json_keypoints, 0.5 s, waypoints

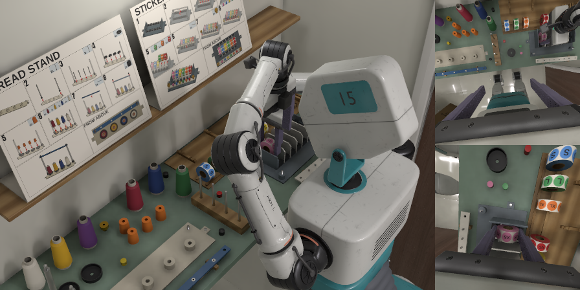R 471 -260 63, 0 -1 -100, 100 -1 0, 57. L 304 -26 345, 0 0 -100, 0 -100 0, 128. Base. Camera -378 977 1382, 49 -57 -66, -77 -64 -2
{"right": {"points": [471.7, -258.5, 182.7, 432.8, -259.8, 62.8, 509.9, -260.2, 62.6]}, "left": {"points": [304.0, -25.4, 465.4, 304.2, -99.7, 345.5, 304.0, 48.3, 345.2]}, "base": [0.0, 0.0, 0.000]}

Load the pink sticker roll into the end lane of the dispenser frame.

{"right": {"points": [471.6, -258.4, 173.7, 427.6, -259.6, 53.7, 515.6, -260.1, 53.7]}, "left": {"points": [304.1, -25.3, 465.4, 304.2, -99.6, 345.5, 304.1, 48.4, 345.2]}}
